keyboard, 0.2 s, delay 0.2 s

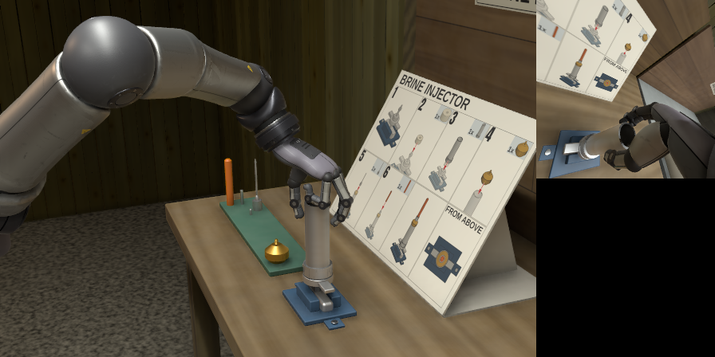R 55 395 951, -1 100 1, 91 1 -41, 42, tips 13 12 104, 20 66 105, 6 67 105, -8 34 54. Base. Camera 541, -1 34 94, 100 4 0

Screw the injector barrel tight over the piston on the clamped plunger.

> a1 w1 q22
